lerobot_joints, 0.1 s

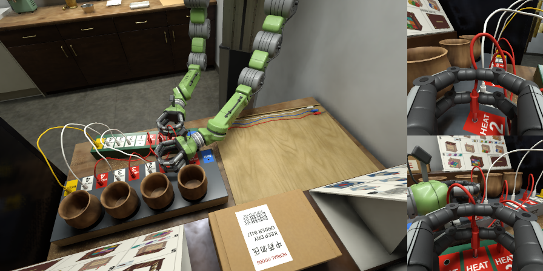R joints -14 -10 30 76 25 -10 70, 684 -35 983, 95 30 -3, 30 -96 1, 0, tips 19 -5 129, 18 5 129, -18 11 128, -18 -11 128. L joints -7 29 11 48 92 -29 11, 813 7 983, 85 -52 -7, -52 -85 -1, 0, tips 19 5 129, 18 -5 129, -18 -11 129, -18 10 128. Torso joints 715. Base. Camera 1069 340 1544, -58 -32 -75, -45 89 -4
{"right_j1.pos": -13.7, "right_j2.pos": -9.5, "right_j3.pos": 30.0, "right_j4.pos": 76.4, "right_j5.pos": 25.2, "right_j6.pos": -10.5, "right_j7.pos": 69.8, "right_grip.pos": 0, "right_thumb_x.pos": 19.1, "right_thumb_y.pos": -4.7, "right_thumb_z.pos": 129.1, "right_index_x.pos": 18.4, "right_index_y.pos": 4.6, "right_index_z.pos": 129.2, "right_middle_x.pos": -18.4, "right_middle_y.pos": 10.7, "right_middle_z.pos": 127.9, "right_ring_x.pos": -18.4, "right_ring_y.pos": -10.9, "right_ring_z.pos": 127.8, "left_j1.pos": -6.6, "left_j2.pos": 28.8, "left_j3.pos": 11.3, "left_j4.pos": 48.1, "left_j5.pos": 91.9, "left_j6.pos": -29.1, "left_j7.pos": 10.9, "left_grip.pos": 0, "left_thumb_x.pos": 19.1, "left_thumb_y.pos": 5.4, "left_thumb_z.pos": 129.0, "left_index_x.pos": 18.4, "left_index_y.pos": -4.8, "left_index_z.pos": 129.1, "left_middle_x.pos": -18.4, "left_middle_y.pos": -11.2, "left_middle_z.pos": 128.5, "left_ring_x.pos": -18.4, "left_ring_y.pos": 10.3, "left_ring_z.pos": 127.8, "t1.pos": 714.8, "forward.pos": 0.0, "left.pos": 0.0, "turn_left.pos": 0.0}

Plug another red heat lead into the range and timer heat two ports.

{"right_j1.pos": -13.8, "right_j2.pos": -9.2, "right_j3.pos": 29.3, "right_j4.pos": 76.4, "right_j5.pos": 25.8, "right_j6.pos": -10.0, "right_j7.pos": 68.9, "right_grip.pos": 0, "right_thumb_x.pos": 19.0, "right_thumb_y.pos": 17.1, "right_thumb_z.pos": 110.4, "right_index_x.pos": 18.4, "right_index_y.pos": -27.5, "right_index_z.pos": 97.7, "right_middle_x.pos": -18.4, "right_middle_y.pos": -21.8, "right_middle_z.pos": 100.3, "right_ring_x.pos": -18.4, "right_ring_y.pos": 21.1, "right_ring_z.pos": 100.4, "left_j1.pos": -6.5, "left_j2.pos": 28.3, "left_j3.pos": 12.1, "left_j4.pos": 47.8, "left_j5.pos": 90.6, "left_j6.pos": -29.2, "left_j7.pos": 12.4, "left_grip.pos": 0, "left_thumb_x.pos": 18.8, "left_thumb_y.pos": -17.0, "left_thumb_z.pos": 109.7, "left_index_x.pos": 18.4, "left_index_y.pos": 27.7, "left_index_z.pos": 96.7, "left_middle_x.pos": -18.4, "left_middle_y.pos": 21.6, "left_middle_z.pos": 99.7, "left_ring_x.pos": -18.4, "left_ring_y.pos": -21.9, "left_ring_z.pos": 99.9, "t1.pos": 714.8, "forward.pos": 0.0, "left.pos": 0.0, "turn_left.pos": 0.0}
